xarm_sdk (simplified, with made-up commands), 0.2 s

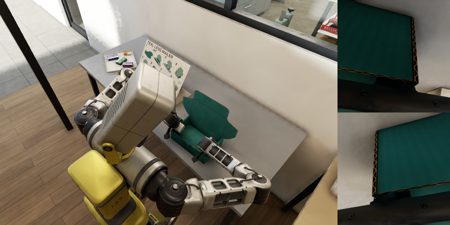R 461 -150 801, 45 -2 -89, 4 100 0, 9. L 471 84 801, 45 -1 -89, 3 100 0, 11. Base. Camera -140 -371 1791, 50 45 -74, 67 -74 0
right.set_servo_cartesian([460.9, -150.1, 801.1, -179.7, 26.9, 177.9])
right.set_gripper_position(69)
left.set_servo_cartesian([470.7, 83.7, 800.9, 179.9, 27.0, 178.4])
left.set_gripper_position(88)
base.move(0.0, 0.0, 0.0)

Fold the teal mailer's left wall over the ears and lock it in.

right.set_servo_cartesian([463.3, -150.6, 795.5, -179.8, 27.5, 177.6])
right.set_gripper_position(0)
left.set_servo_cartesian([473.0, 82.7, 789.9, 179.8, 27.5, 177.9])
left.set_gripper_position(2)
